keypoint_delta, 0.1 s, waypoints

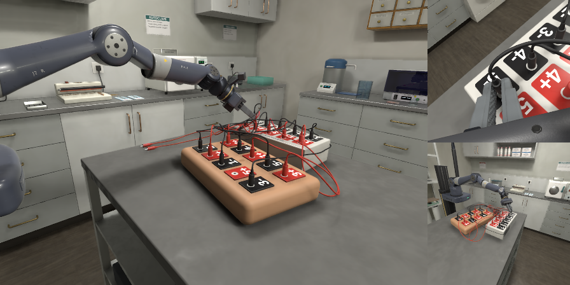R 150 214 911, 76 64 13, 17 0 -98, 10. Base. Camera 1170, 1 34 94, 100 -2 0

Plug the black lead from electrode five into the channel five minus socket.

R499507500503499490499499510 B500500500
